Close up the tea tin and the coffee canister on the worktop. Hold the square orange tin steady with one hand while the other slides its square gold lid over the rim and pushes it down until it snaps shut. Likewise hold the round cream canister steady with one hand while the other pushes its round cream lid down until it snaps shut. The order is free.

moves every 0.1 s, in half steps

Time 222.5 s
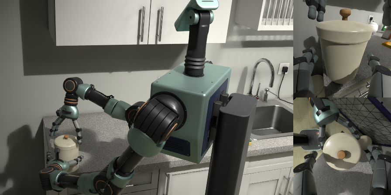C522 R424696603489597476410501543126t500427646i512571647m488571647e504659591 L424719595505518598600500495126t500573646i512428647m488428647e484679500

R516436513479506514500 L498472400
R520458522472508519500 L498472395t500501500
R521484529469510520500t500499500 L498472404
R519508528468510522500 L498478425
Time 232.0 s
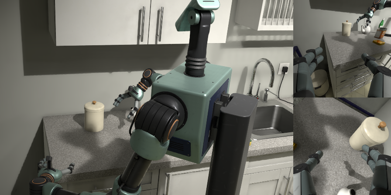C522 R481702695441576473433473569098t500442645i512557647m488557646e564655647 L423712569505518598600500495098t500558646i512443647m488444646e491686479

R543484495511462488500
R546484494512464486500
R548486493512464486500
R553486493511464488500
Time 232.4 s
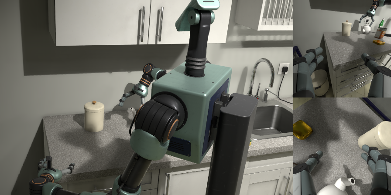C522 R492699694458584465414475544098t500442645i512557647m488557646e563652649 L423712569505518598600500495098t500558646i512443647m488444646e491686479

R556484493511462488500
R556482491511464488500
R559484490511464488500
R561486491509464487500
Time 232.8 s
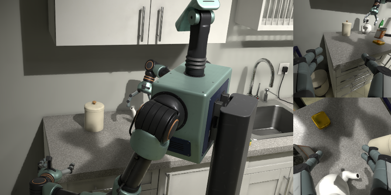C522 R504697693475590463404481519098t500442645i512557647m488557646e566649650 L423712569505518598600500494098t500558646i512443647m488444646e491686479

R564486493511462488500
R564486493511462488500
R569488493511464488500
R573488495509464487500
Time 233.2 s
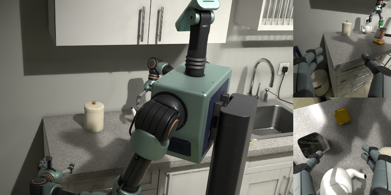C522 R516695693490593466401488496098t500442645i512557647m488557646e572647651 L423712569505518598600500494098t500558646i512443647m488443646e491686479

R576490496508464488500
R578492497510464489500
R575494498510466489500
R564494499506470492500
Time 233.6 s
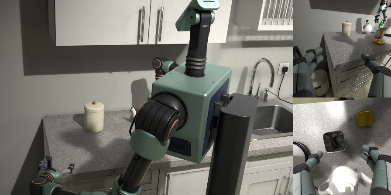C522 R533694693507596472405498468098t500442645i512557647m488557646e584642652 L423712569505518598600500494098t500558646i512443647m488443646e491686479

R547496497505478496500
R526496498
R511496497501496498500
hold
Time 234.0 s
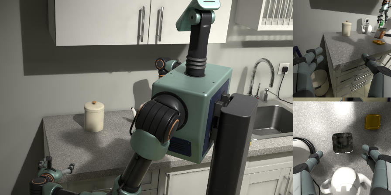C522 R538694693511596474408500461098t500442645i512557647m488557646e589637653 L423712569505518598600500494098t500558646i512443647m488443646e491686479

hold
hold
R502498496
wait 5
R503498495 L499498497
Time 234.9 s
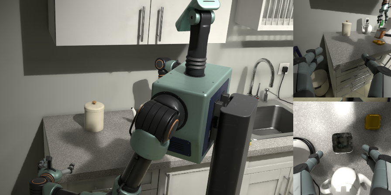C522 R538694693511596474408500461098t500442645i512557647m488557646e589637653 L423712569505518598600500494098t500558646i512443647m488443646e491686479

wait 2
R502496496
hold
R504506493
R504526488
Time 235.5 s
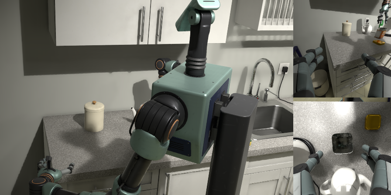C522 R538694693511596474408500461098t500442645i512557647m488557646e589637653 L422712569505518598600500495098t500558646i512443647m488443646e490686479

R506550483500498500500
R508564480
R507568477500498500500
R508560480 L502498496
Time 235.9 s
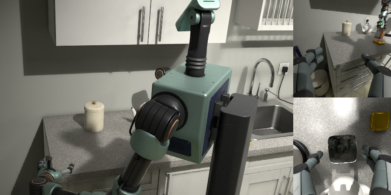C522 R539706690511596474409500460098t500442645i512557647m488557646e590642650 L422712569505518598600500495098t500558646i512443647m488443646e490686479

R506552480t500503500i500498500m500497500
R506540485t500512501i500491501m500490501
R504526488t500503500i500498500m500497500
Rt500512501i500491501m500491501
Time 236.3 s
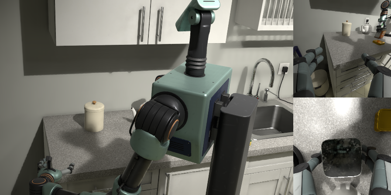C522 R540716687511596474409500459086t500449646i512552647m488551647e590647648 L422712569505518598600500495098t500558646i512443647m488443646e491686479

Rt500497500i500501500m500502500
Rt500501500i500496500m500497500
Rt500497499i500499499m500498499
Rt500507499i500490499m500489499
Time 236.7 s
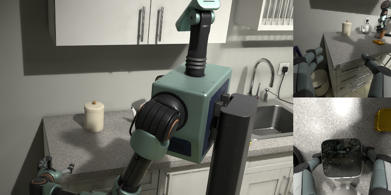C522 R540716687511596474409500459082t500450646i512549647m488549647e590647648 L422712569505518598600500495098t500558646i512443647m488443646e490686479

Rt500510500i500489500m500488500
Rt500510500i500489500m500490500
Rt500497500i500499500m500499500
Rt500511499i500491499m500489499
Rt500525496i500481497m500480497
Rt500535492i500475495m500474495
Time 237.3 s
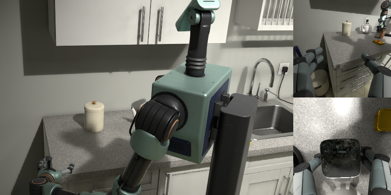C522 R540716687511596474409500459068t500455646i512540647m488540646e590647648 L422712569505518598600500495098t500558646i512443647m488443646e490686479

Ri500475495m500474495
Rt500536491i500471494m500470494
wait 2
R497468496
R486444497502504501500
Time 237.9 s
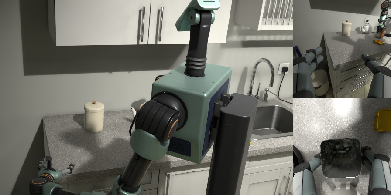C522 R539714687511596474409500459067t500456645i512540646m488540647e591646648 L422712569505518598600500495098t500558646i512443647m488443646e490686479

R454446497502514501500
R419466496500526500500
R393488494500532500500 L499500497
R383498491500534500500
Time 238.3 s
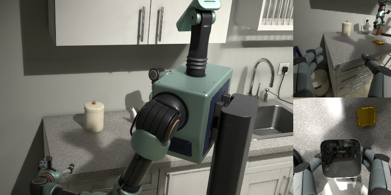C522 R525707687507596473403500474067t500456645i512540646m488540647e579652648 L423712569505518598600500495098t500558646i512443647m488443646e490686479

R388504481501530498500
R390502473501526498500
R394500461500522500500
R396500453502516501500
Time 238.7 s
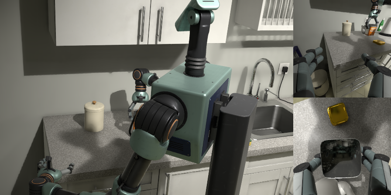C522 R502708682502596472400500493067t500456645i512540646m488540647e558659643 L422712569505518598600500495098t500558646i512443647m488443646e491686479

R400500444502512501500
R403500439502510501500
R407500436502508501500
R410500431500506500500
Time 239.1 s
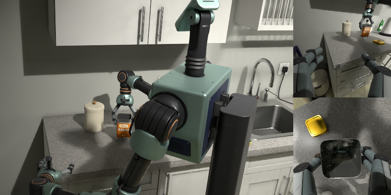C522 R484709673500596472400500500067t500456645i512540646m488540647e543663636 L422712569505518598600500495098t500558646i512443647m488443646e491686479

R411498425500506500500
R412498421
R417498417501504503500
R424496416
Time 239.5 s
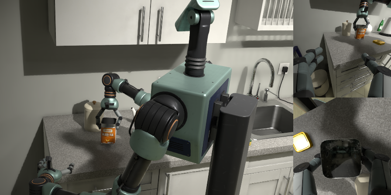C522 R464709656499596472400500504067t500456645i512540646m488540647e529664626 L422712569505518598600500495098t500558646i512443647m488443646e491686479

R427496411
R430496408500502500500
R432496404
R437494404
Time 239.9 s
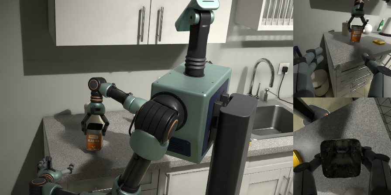C522 R449709637499596472400500506067t500456645i512540646m488540647e518665614 L422712569505518598600500495098t500558646i512443647m488443646e491686479

R438494403
R442496403
R439496401
R440496406
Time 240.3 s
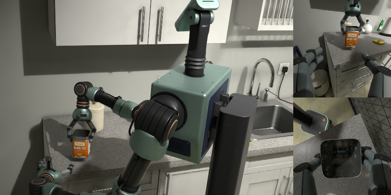C522 R436708618499596472400500505067t500456645i512540646m488540647e509662602 L422712569505518598600500495098t500558646i512443647m488443646e491686479

R447508414
R458522429
R475536456
R489538481
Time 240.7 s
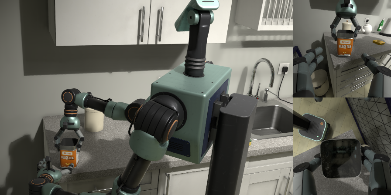C522 R426713603499596472400500505067t500456645i512540646m488540647e503657594 L422712568505517598600500495098t500558646i512443647m488443646e491686479

R501526498
hold
hold
R504500500
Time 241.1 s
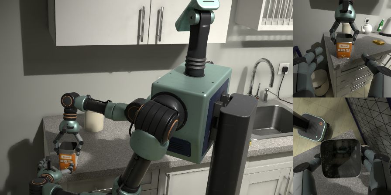C522 R426716603498596472400500505067t500456645i512540646m488540647e503657594 L422712569505518598600500495098t500558646i512443647m488443646e491686479

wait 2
Rt500527495i500478496m500477496
Rt500509499i500493499m500492499
Rt500499500i500501500m500501500
Rt500498500i500502500m500502500
Rt500497500i500503500m500503500
